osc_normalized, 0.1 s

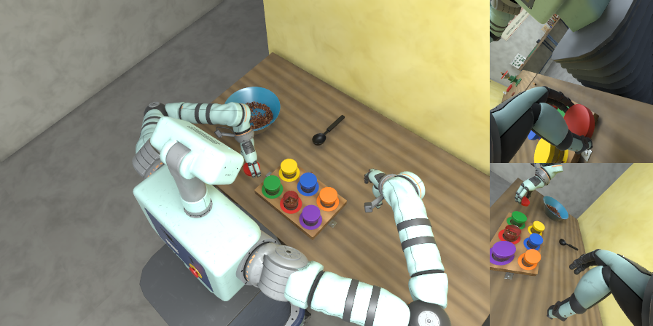R 418 -238 255, -1 0 -100, 57 82 0, 68, tips 13 -1 105, 18 80 105, 3 80 105. L 306 159 111, -1 1 -100, 37 93 1, 54, tips 13 -6 105, 18 -72 106, 4 -72 106. Base. Camera -123 -466 1292, 30 46 -83, 70 -70 -13

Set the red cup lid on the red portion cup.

[0.000, 0.000, 0.000, 0.000, 0.000, 0.000, -0.68, 0.000, 0.000, 0.000, 0.000, 0.000, 0.000, 0.000, 0.000, 0.000, 0.015, -0.153, 0.003, 0.000, -0.005, -0.055, 0.03, 0.000, 0.000, 0.000, 0.000, 0.000, 0.000, 0.000, 0.000, 0.000, 0.000, 0.000, 0.000]
